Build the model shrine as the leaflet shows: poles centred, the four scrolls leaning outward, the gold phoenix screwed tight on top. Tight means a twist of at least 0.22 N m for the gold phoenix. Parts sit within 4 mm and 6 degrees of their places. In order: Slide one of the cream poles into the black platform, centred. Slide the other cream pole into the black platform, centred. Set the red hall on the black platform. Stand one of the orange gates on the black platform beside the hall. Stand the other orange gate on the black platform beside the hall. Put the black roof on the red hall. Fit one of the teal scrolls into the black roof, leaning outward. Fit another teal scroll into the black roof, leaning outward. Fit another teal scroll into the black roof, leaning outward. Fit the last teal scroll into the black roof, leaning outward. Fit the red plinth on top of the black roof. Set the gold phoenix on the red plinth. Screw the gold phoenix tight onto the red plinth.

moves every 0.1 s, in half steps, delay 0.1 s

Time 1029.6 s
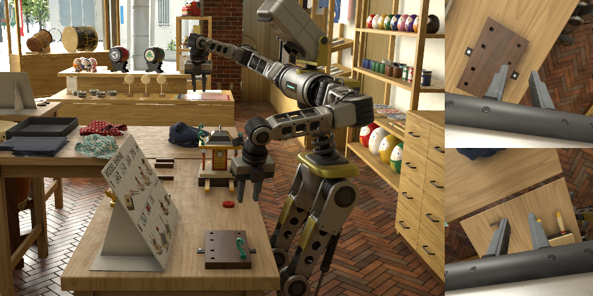C514 R475579823504597526599500487030e527545854 L518625597487595528591500541035e591561609

Re500500500 L493526397503452503500e465496501
L493530404502458501500
L491532416500464503500
L493536444500472503500
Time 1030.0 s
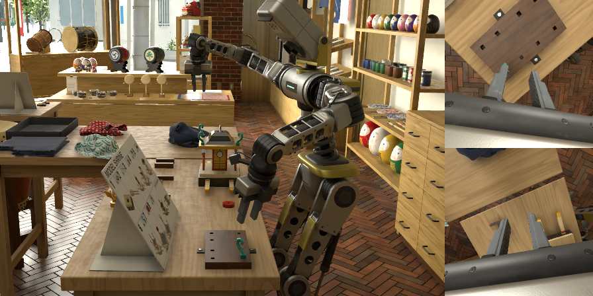C514 R475579823504597526599500487030e527545854 L517630579479594525576500565035e584560609

L493530471502482501500
R500500500 L496516489500492500500
hold
hold
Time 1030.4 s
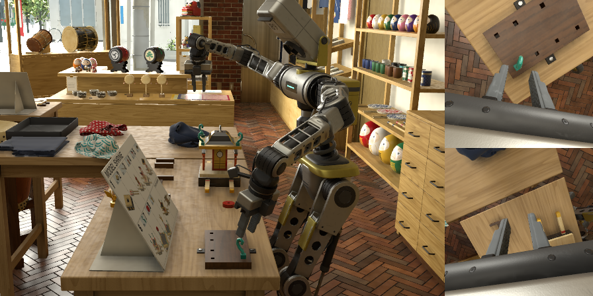C514 R475579823504597526599500487030e527545854 L516635573475594523568500573035e578563610

L500500500
L499502502
L496512505
L492524509
L488536511
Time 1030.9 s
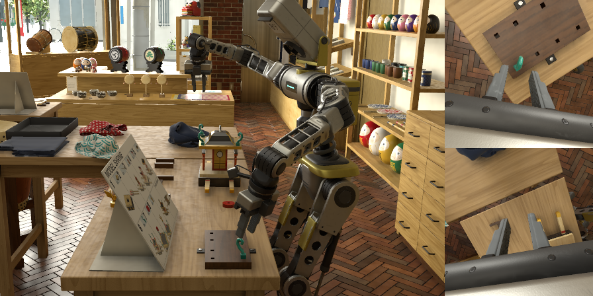C514 R475579823504597526599500487030e527545854 L516636573475594523568500573035e577563610

L487544512
L488542511
L492536509
L495524506
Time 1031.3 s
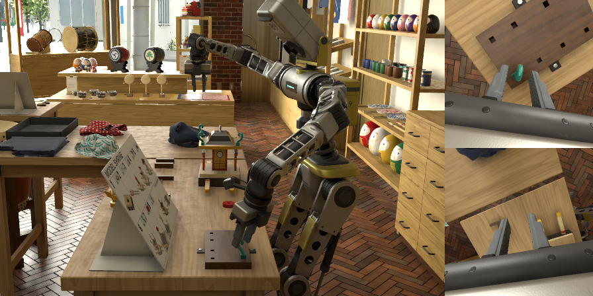C514 R475579823504597526599500487030e527545854 L513646576475594523568500573035e573568611

L495516503
hold
hold
L502500501
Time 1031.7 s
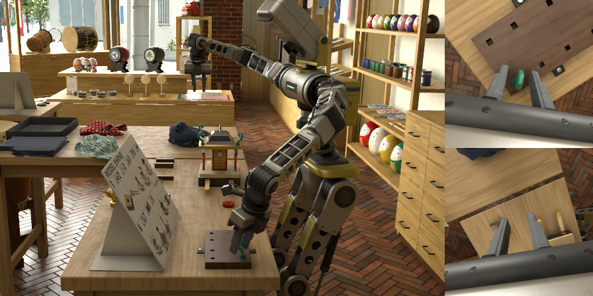C514 R475579823504597526599500487030e527545854 L512649576475594523568500573035e572569612

L502500501500498500465
L500500500
L500500500500500500500
L500500500
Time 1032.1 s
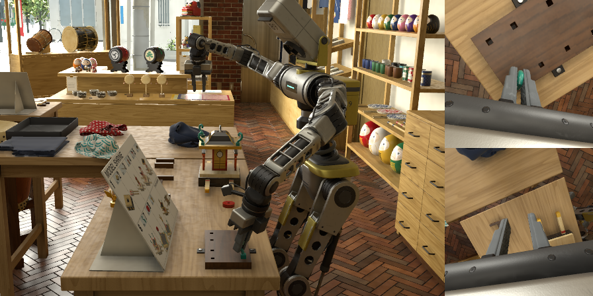C514 R475579823504597526599500487030e527545854 L512649577475594523568500574008e573569611

hold
hold
L500494500
L500484503
L501468514500502500500
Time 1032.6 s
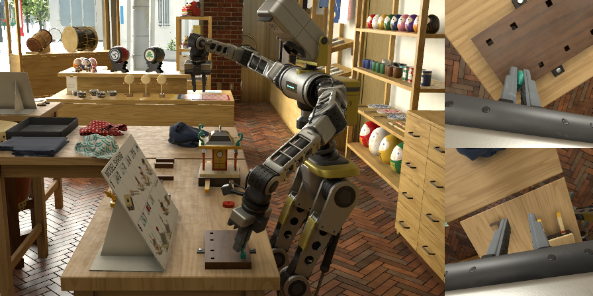C514 R475579823504597526599500487030e527545854 L512648577475594523568500574008e573568611

L500456531502506501500
L500450561502512501500
L501452585500516500500
L502454599500518500500
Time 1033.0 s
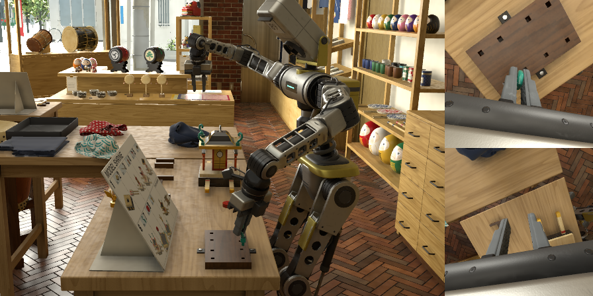C514 R475579823504597526599500487030e527545854 L512637588476594524573501568008e584562609

L501456603501518498500
L500458605501520498500
L500460605503522500500
L502460605503522500500
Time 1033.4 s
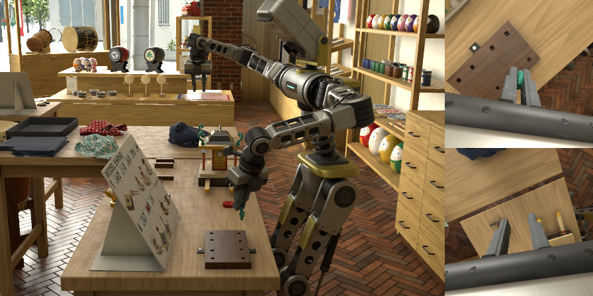C514 R475579823504597526599500487030e527545854 L513629608480594527581501559008e591561609

L502460605501524498500
L502462605500524500500
L502462605502524501500
Re500502500 L502464605503524500500e480484499
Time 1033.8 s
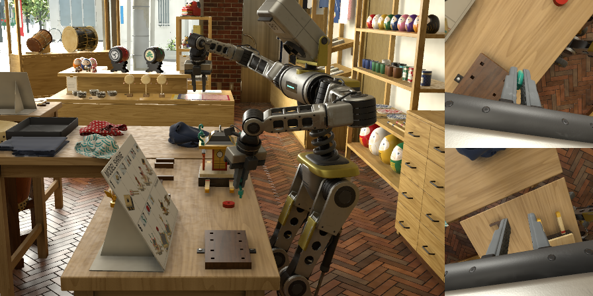C514 R475579823504597526599500487030e527545854 L513620633485594530591501542008e593560609

L502464605501526498500
L502464605500526500500
L502466605500526500500
L502468605503526500500
